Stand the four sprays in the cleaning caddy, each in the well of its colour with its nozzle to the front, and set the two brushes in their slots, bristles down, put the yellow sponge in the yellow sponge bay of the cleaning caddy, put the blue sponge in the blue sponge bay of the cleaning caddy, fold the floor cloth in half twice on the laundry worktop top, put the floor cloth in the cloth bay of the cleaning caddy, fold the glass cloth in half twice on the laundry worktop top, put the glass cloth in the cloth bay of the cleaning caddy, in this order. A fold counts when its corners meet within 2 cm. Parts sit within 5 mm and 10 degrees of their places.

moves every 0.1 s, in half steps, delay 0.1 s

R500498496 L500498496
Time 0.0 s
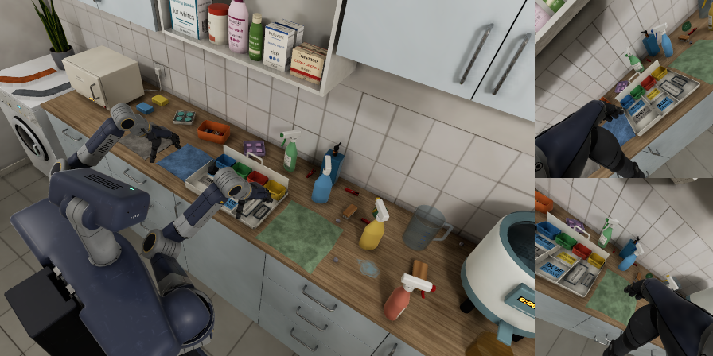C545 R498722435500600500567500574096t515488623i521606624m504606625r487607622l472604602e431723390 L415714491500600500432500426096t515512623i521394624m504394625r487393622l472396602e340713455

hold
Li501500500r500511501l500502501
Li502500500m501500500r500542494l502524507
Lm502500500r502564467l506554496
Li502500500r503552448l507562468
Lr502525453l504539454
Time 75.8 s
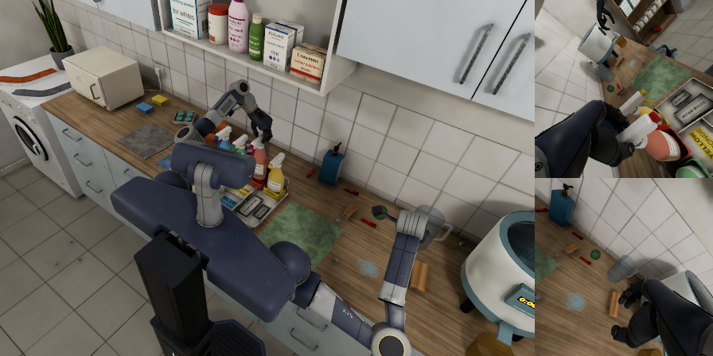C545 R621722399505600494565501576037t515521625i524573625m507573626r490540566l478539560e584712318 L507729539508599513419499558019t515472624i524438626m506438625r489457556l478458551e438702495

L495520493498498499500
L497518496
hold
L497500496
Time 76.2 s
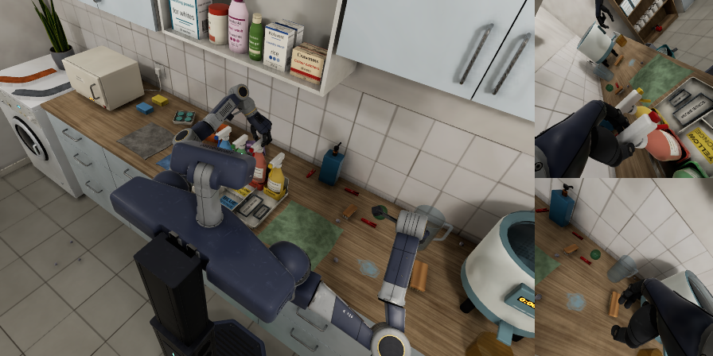C545 R620721399505600494565501576037t515521625i524573625m507573626r490540566l478539560e584712318 L507733538509599513418500558019t515472624i524438626m506438625r489457556l478458551e436706495

L497496496
hold
hold
L497510496
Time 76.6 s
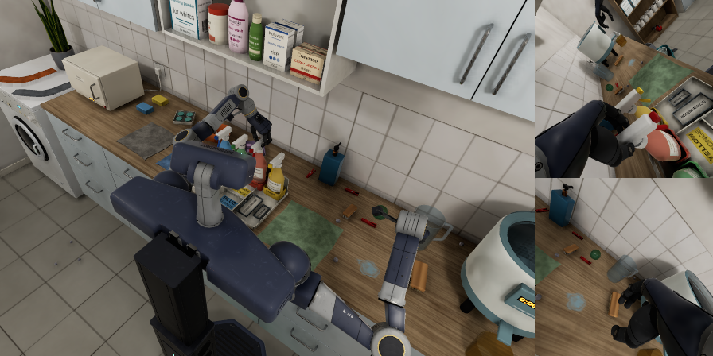C545 R621722399505600494565501576037t515521625i524573625m507573626r490540566l478539560e584712318 L507733538509599513418500558019t515472624i524438626m506438625r489457556l478458551e436706495

L497526496
L496534498e491518500
L496532498503500499500e491512500
L497516496
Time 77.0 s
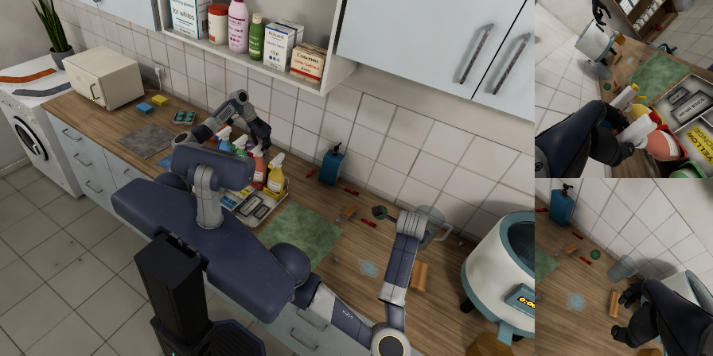C545 R621722399505600494565501576037t515521625i524573625m507573626r490540566l478539560e584713318 L507740538509599513418500557019t515472624i524438626m506438625r489457556l478458551e435709495

hold
hold
hold
R510510503500506500500t500497500i499503500m499503500 L498500499t501484495i498509498m500507497
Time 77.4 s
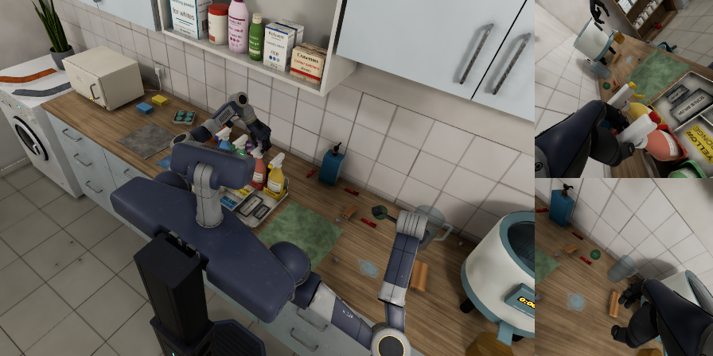C545 R620722399505600494565501576037t515521625i524573625m507573626r490540566l478539560e584713318 L507742538509599514418499558019t515472624i524438626m506438625r489457556l478458551e433710495

R523524508500512500500t500488500i499511500m499511500 L498496499t500494499i499503499m500503499
R543540513502524501500t500480500i500519500m500519500 L497482496t500501500i500499500m500499500
R557554516502534501500t500481500i500519500m500519500 L496464495500498500500t500502500i500498500m500498500
R561560516502542501500 L492440494497490501500t500503500i500497500m500497500
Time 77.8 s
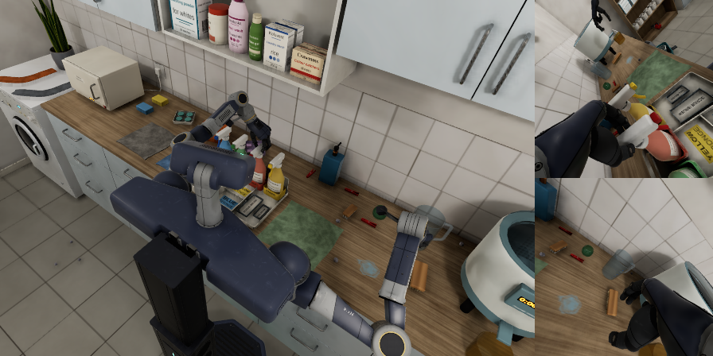C545 R628728401503600494575501566065t515507625i524587626m506587626r490540566l478539560e585714320 L507739538509599514418499557022t515473625i524437626m507437625r489457556l478458551e434710495

R561560516503546499500m500505499e515514535 L483426489497480501500t500503500i500496500m500496500
R560558515503548499500e516510538 L465436484496468503500t500506500i500490500m500491500r500502504l501502503
R557556516503548499500e518508543 L449454485494458503500i500492500r500501504l501503504
R554554517504548497500 L442472486493454501500r500502507l500502504
